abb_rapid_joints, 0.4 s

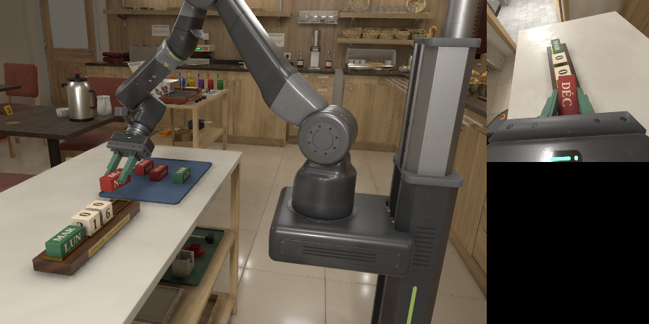R joints 12 51 79 55 67 57, 581 24 113, 11 75 -65, 99 -16 -1, 33. Torso joints 477. Base. Camera 86 878 464, 18 -93 -31, -98 -20 2
MoveAbsJ [11.9,50.5,79.0,54.9,67.3,57.3], vmax, fine, tool0;
g_MoveTo 33.4;
Set_torso [476.9];
Set_base [0.0,0.0,0.0];

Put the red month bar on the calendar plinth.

MoveAbsJ [10.4,53.5,74.7,52.0,73.5,53.6], vmax, fine, tool0;
g_MoveTo 0.0;
Set_base [0.0,-0.2,0.0];
